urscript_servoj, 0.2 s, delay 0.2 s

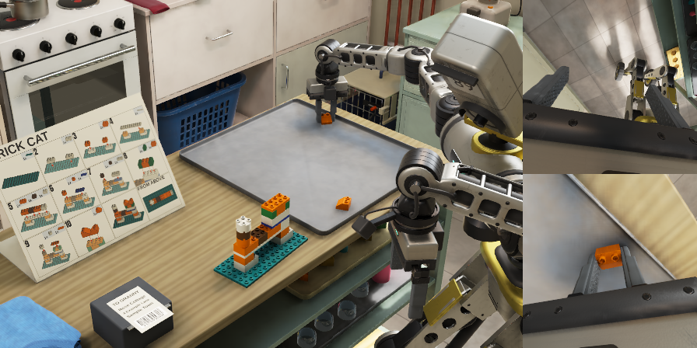R joints 84 94 -93 56 -85 83 46, 263 -714 19, -1 0 -100, -99 -10 1, 30. L joints 5 121 19 106 127 -102 23, 319 377 283, 0 0 -100, 0 -100 0, 110. Torso joints 308. Base. Camera 631 1316 1081, -7 -85 -52, -100 9 0
servoj([1.4699, 1.6340, -1.6176, 0.9734, -1.4878, 1.4555, 0.8028]) # right
rq_move(185) # right
servoj([0.0822, 2.1117, 0.3298, 1.8416, 2.2167, -1.7762, 0.4099]) # left
rq_move(0) # left
set_torso([0.308])
set_base([0.000, 0.000, 0.0000])

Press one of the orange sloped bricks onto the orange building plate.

servoj([1.5151, 1.6688, -1.5107, 1.0844, -1.5719, 1.5760, 0.8194]) # right
rq_move(254) # right
set_base([0.000, 0.000, 0.0003])
